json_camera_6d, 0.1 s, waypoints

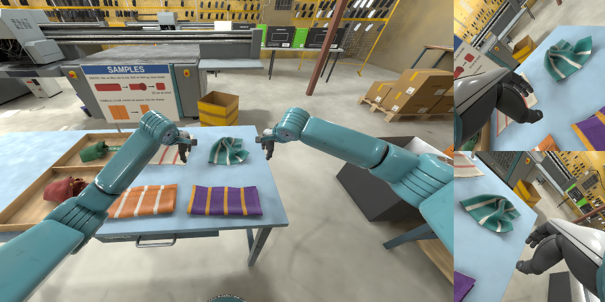R 159 4 609, 0 74 67, -1 -67 74, 44, tips 15 17 124, 21 77 125, 4 77 126. L -161 13 599, 0 74 67, 0 67 -74, 45, tips 15 -17 124, 21 -77 126, 4 -77 125. Base. Head 0 42. Camera 1383, 0 -74 -67
{"right": {"position": [0.159, 0.004, 0.609], "rotation": [-1.000, 0.004, -0.004, -0.005, -0.673, 0.740], "gripper": 0.044, "thumb": [0.015, 0.017, 0.124], "index": [0.021, 0.077, 0.125], "middle": [0.004, 0.077, 0.126]}, "left": {"position": [-0.161, 0.013, 0.599], "rotation": [1.000, -0.003, 0.002, 0.004, 0.671, -0.742], "gripper": 0.045, "thumb": [0.015, -0.017, 0.124], "index": [0.021, -0.077, 0.126], "middle": [0.004, -0.077, 0.125]}, "base": [0.000, 0.000, 0.000], "head": [-0.001, 0.735]}

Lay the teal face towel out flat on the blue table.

{"right": {"position": [0.159, 0.004, 0.609], "rotation": [-1.000, -0.002, 0.003, 0.003, -0.670, 0.743], "gripper": 0.044, "thumb": [0.015, 0.017, 0.124], "index": [0.021, 0.077, 0.125], "middle": [0.004, 0.077, 0.125]}, "left": {"position": [-0.161, 0.013, 0.599], "rotation": [1.000, -0.003, 0.001, 0.003, 0.658, -0.753], "gripper": 0.045, "thumb": [0.015, -0.016, 0.124], "index": [0.021, -0.076, 0.125], "middle": [0.004, -0.078, 0.125]}, "base": [0.050, -0.002, 0.004], "head": [0.016, 0.718]}
